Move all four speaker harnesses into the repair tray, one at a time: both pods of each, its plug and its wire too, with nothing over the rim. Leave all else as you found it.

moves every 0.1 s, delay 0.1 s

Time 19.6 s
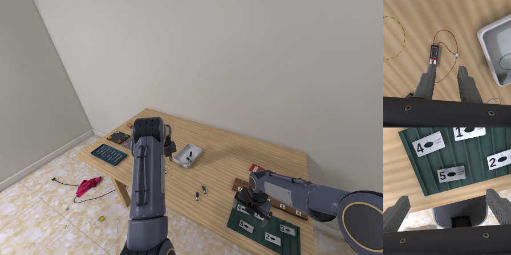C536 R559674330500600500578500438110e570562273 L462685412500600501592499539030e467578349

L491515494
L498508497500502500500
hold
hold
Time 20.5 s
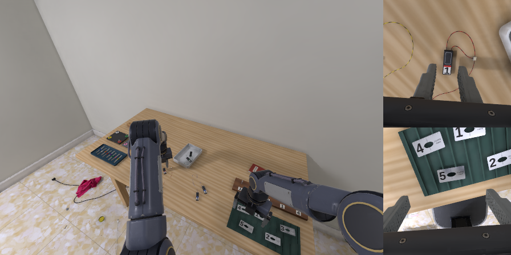C536 R559674330500600500578500438110e570562273 L458693409500600500594500533030e463582351

L501517498
L500510498
L499503499
L500500499
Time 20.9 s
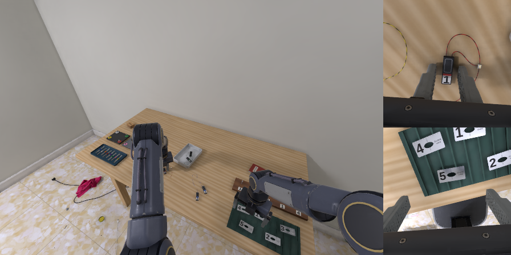C536 R559674330500600500578500438110e570562273 L458700409499600500594501534030e464586353

hold
hold
L500499499500500500481
hold
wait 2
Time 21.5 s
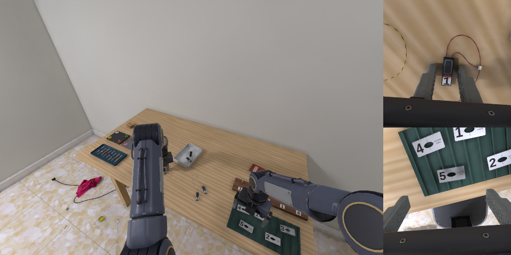C536 R559674330500600500578500438110e570562273 L458700409499600500594500534030e464586353

hold
hold
L500493497
L500484495500500500496
